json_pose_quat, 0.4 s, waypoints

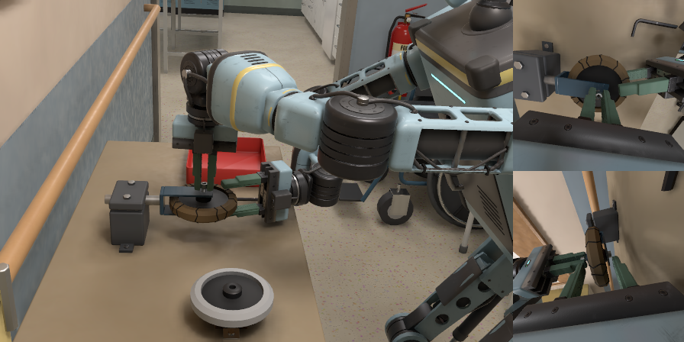R 558 35 71, 94 33 0, 0 -1 -100, 50. L 603 52 111, 1 1 -100, -100 8 -1, 12. Base. Camera 588 984 580, -8 -90 -43, -100 6 6
{"right": {"position": [0.558, 0.035, 0.071], "rotation": [0.576, -0.579, 0.405, -0.411], "gripper": 0.050}, "left": {"position": [0.603, 0.052, 0.111], "rotation": [0.006, -0.680, 0.734, 0.000], "gripper": 0.012}, "base": [0.000, 0.000, 0.000]}

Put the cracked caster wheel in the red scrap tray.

{"left": {"position": [0.603, 0.052, 0.118], "rotation": [0.006, -0.679, 0.734, 0.000], "gripper": 0.000}}
